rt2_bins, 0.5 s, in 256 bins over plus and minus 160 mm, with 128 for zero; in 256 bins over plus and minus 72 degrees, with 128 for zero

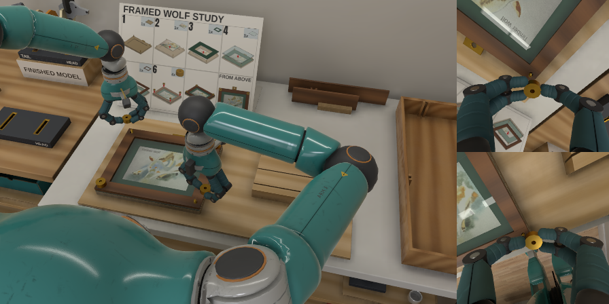R 404 -70 878, -1 -1 -100, -37 -93 1, 17, tips 0 -18 129, 12 15 131, -12 16 131. L 589 203 877, 0 1 -100, -59 81 1, 16, tips 0 18 129, 12 -15 131, -12 -16 131. Base. Camera -155 -275 1636, 66 18 -73, 24 -97 -2

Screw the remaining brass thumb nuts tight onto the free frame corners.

0 125 145 128 128 128 138 251 128 128 128 128 128 128 128 128 128 128 128 128 128 128 128 252 128 128 128 128 128 128 128 128 128 128 128 128
